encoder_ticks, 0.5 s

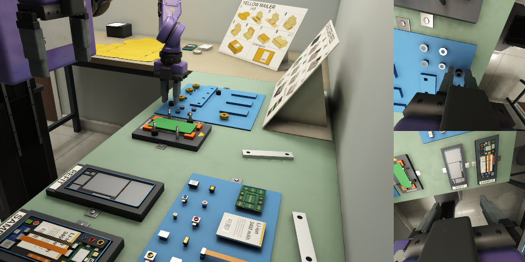R joints 158 66 46 123 81 116 -170, 381 -272 259, 0 0 -100, 0 -100 0, 94. L joints 141 23 20 130 -53 -40 -17, 377 187 25, 0 0 -100, -100 -1 0, 28. Torso joints 698. Base. Camera 767 -700 411, -28 84 -46, 94 34 4
3844,2804,2568,3453,2972,3371,109,94,3658,2315,2281,3524,1440,1593,1854,28,698,0,0,2048

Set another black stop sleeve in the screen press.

3843,2803,2568,3453,2972,3371,109,94,3647,2308,2279,3520,1430,1605,1857,0,698,0,0,2048
